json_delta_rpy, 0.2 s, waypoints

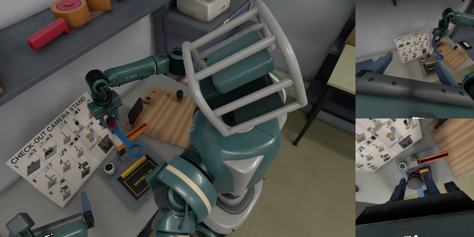R 472 110 300, 1 1 -100, -16 -99 -1, 47. L 209 432 538, 80 -34 -50, -46 -88 -14, 110. Base. Camera -97 400 1039, 39 -49 -78, -79 -62 -1

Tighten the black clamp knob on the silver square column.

{"right": {"position": {"x": 0.0, "y": 0.0, "z": 0.1}, "rotation": {"roll": -0.4, "pitch": -0.2, "yaw": 26.0}}, "base": {"forward": -0.1, "left": -0.1, "turn_left": 0.0}}
